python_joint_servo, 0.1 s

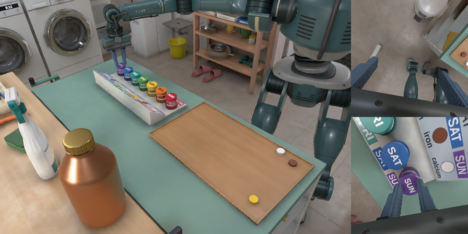R joints 118 103 -115 59 -97 89 80, 215 -752 68, -1 -2 -100, 85 -53 1, 27. L joints 115 51 -98 101 -73 98 -130, 444 247 234, 0 -1 -100, 0 -100 1, 110. Torso joints 334. Base. Camera 1047 -30 596, -69 -38 -62, -45 89 -5
right.servo_j([2.054, 1.790, -2.005, 1.028, -1.696, 1.549, 1.392])
right.gripper.move(0.027)
left.servo_j([2.005, 0.892, -1.717, 1.767, -1.266, 1.708, -2.264])
left.gripper.move(0.110)
torso.move(0.334)
base.move(0.000, 0.000, 0.000)

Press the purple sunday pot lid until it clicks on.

right.servo_j([2.051, 1.779, -2.079, 0.995, -1.641, 1.490, 1.375])
left.servo_j([2.008, 0.872, -1.715, 1.753, -1.261, 1.715, -2.257])
torso.move(0.332)
